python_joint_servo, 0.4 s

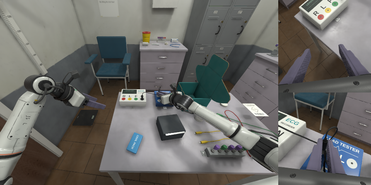R joints 24 46 -34 95 -163 36 39, 655 -313 71, 88 8 -48, 9 -100 0, 12. L joints 45 20 -26 94 -126 91 -18, 578 91 154, 34 -48 -81, -82 -57 0, 70. Torso joints 375. Base. Camera 149 -21 554, 74 -20 -64, -26 -96 0
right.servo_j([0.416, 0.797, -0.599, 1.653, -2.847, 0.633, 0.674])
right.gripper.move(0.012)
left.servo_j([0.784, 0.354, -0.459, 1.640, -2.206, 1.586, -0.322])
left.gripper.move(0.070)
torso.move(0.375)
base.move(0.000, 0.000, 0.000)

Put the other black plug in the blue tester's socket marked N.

right.servo_j([0.256, 0.641, -0.349, 1.667, -2.860, 0.598, 0.450])
right.gripper.move(0.000)
left.servo_j([0.786, 0.354, -0.458, 1.640, -2.205, 1.588, -0.322])
torso.move(0.374)
